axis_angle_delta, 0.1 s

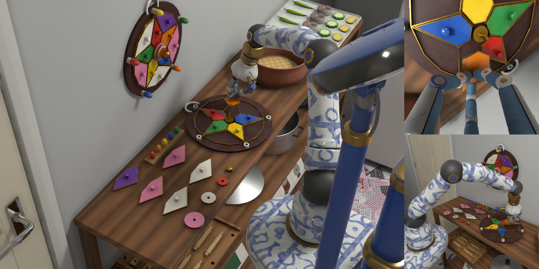R 556 -258 923, 23 11 -97, 89 38 26, 6, tips 0 -8 145, 10 5 147, -12 6 146. Base. Camera -392 997 2179, 48 -55 -68, -75 -66 0

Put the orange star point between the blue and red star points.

position: 0.0 0.1 -1.9; rotation: -0.25 0.97 0.00 1.1; gripper: 0.0; thumb: 0.0 1.0 -0.6; index: -1.8 -0.7 -1.0; middle: 1.8 -0.8 -1.0
base: 0.0 0.0 0.0
